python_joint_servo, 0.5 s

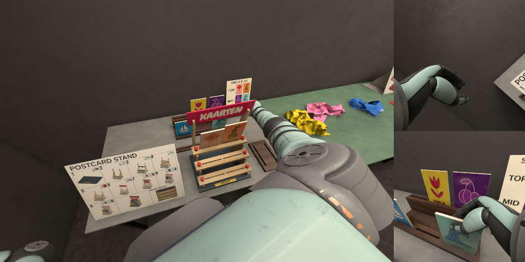R joints 32 49 -22 28 141 -59 -18, 528 -487 140, 19 68 -71, 97 -26 0, 4, tips 13 29 105, 20 44 106, 5 46 105. L joints 36 14 60 125 111 -155 32, 403 423 441, 49 -14 -86, -83 23 -50, 20, tips 12 -23 105, 20 -56 106, 5 -56 106. Torso joints 411. Base. Head -30 50. Camera 63 -39 739, 55 -32 -77, -50 -87 0
right.servo_j([0.556, 0.850, -0.386, 0.484, 2.466, -1.034, -0.308])
right.gripper.move(0.004)
right.move_thumb(0.013, 0.029, 0.105)
right.move_index(0.020, 0.044, 0.106)
right.move_middle(0.005, 0.046, 0.105)
left.servo_j([0.620, 0.248, 1.054, 2.175, 1.944, -2.710, 0.566])
left.gripper.move(0.020)
left.move_thumb(0.012, -0.023, 0.105)
left.move_index(0.020, -0.056, 0.106)
left.move_middle(0.005, -0.056, 0.106)
torso.move(0.411)
base.move(0.000, 0.000, 0.000)
head.move(-0.522, 0.871)

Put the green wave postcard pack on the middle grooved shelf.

right.servo_j([0.488, 0.936, -0.405, 0.691, 2.430, -0.966, -0.183])
right.gripper.move(0.000)
right.move_thumb(0.013, 0.036, 0.103)
right.move_index(0.020, 0.045, 0.105)
right.move_middle(0.005, 0.041, 0.105)
left.servo_j([0.619, 0.248, 1.055, 2.175, 1.945, -2.710, 0.566])
